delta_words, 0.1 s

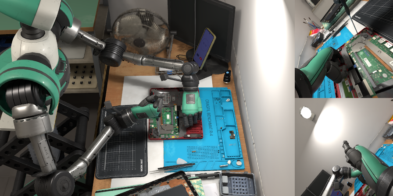R -6 1035 1157, 58 -31 75, 73 -20 -65, 0, tips 54 100 77, 23 46 56, 5 45 53, -13 42 46, -28 41 44. L 85 1236 1175, 0 100 1, 3 -1 100, 1, tips 18 -35 106, 18 -59 108, 7 -43 74, -10 -40 65, -21 -39 59. Base. Camera 1246, -4 68 73, 100 6 0

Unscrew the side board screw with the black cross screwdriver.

R left 5 down 7 away 1 tipaway 1 ccw 6t501500500i500502499m500502499r500502499l499501499 L down 6 away 1 tipaway 0 open 2i499498502m500500501r500500500l501501499 B500500500
